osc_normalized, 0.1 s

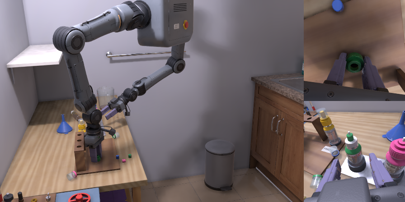R 307 178 96, 24 90 -38, 97 -26 0, 60. L 99 475 23, -1 0 -100, -26 97 0, 34. Base. Camera -843 1400 717, 53 -79 -31, -84 -55 -3

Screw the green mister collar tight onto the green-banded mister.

[0.000, 0.000, 0.000, 0.000, 0.000, 0.000, -0.28, 0.000, 0.000, 0.000, 0.000, 0.000, 0.000, 1.00, 0.000, 0.000, 0.000]
